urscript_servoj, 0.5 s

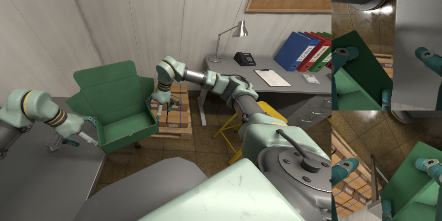R joints 70 42 -66 105 -133 113 110, 489 -177 172, -1 21 -98, -3 98 21, 103, tips 0 -59 146, 51 30 147, -51 30 147. L joints 62 38 -55 108 -145 125 109, 479 159 174, 0 -21 -98, -3 98 -21, 104, tips 0 60 147, 52 -30 147, -52 -30 147. Torso joints 414. Base. Camera 100 -37 647, 60 -28 -75, -42 -91 0
servoj([1.2180, 0.7324, -1.1586, 1.8328, -2.3239, 1.9781, 1.9266]) # right
rq_move(70) # right
set_thumb([0.000, -0.059, 0.146]) # right
set_index([0.051, 0.030, 0.147]) # right
set_middle([-0.051, 0.030, 0.147]) # right
servoj([1.0846, 0.6678, -0.9628, 1.8857, -2.5305, 2.1901, 1.9085]) # left
rq_move(69) # left
set_thumb([0.000, 0.060, 0.147]) # left
set_index([0.052, -0.030, 0.147]) # left
set_middle([-0.052, -0.030, 0.147]) # left
set_torso([0.414])
set_base([0.000, 0.000, 0.0000])

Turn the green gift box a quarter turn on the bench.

servoj([1.2237, 0.7100, -1.1655, 1.8403, -2.3365, 1.9848, 1.9590]) # right
rq_move(49) # right
set_thumb([0.000, -0.060, 0.146]) # right
set_index([0.049, 0.054, 0.143]) # right
set_middle([-0.049, 0.041, 0.146]) # right
servoj([1.0900, 0.6478, -0.9700, 1.8876, -2.5381, 2.1950, 1.9300]) # left
rq_move(49) # left
set_index([0.049, -0.054, 0.143]) # left
set_middle([-0.048, -0.042, 0.146]) # left
set_base([-0.018, 0.079, -0.2152])
